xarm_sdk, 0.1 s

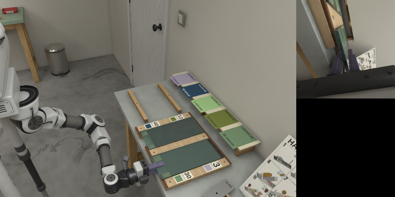R 713 -249 848, 100 2 -1, 1 0 100, 15. Base. Camera 415 -829 1732, 30 73 -62, 93 -37 1
arm.set_servo_cartesian([713.3, -248.6, 848.0, 90.7, -0.1, 91.4])
arm.set_gripper_position(115)
base.move(0.0, 0.0, 0.0)

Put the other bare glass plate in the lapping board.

arm.set_servo_cartesian([706.4, -248.4, 848.2, 90.7, -0.1, 91.4])
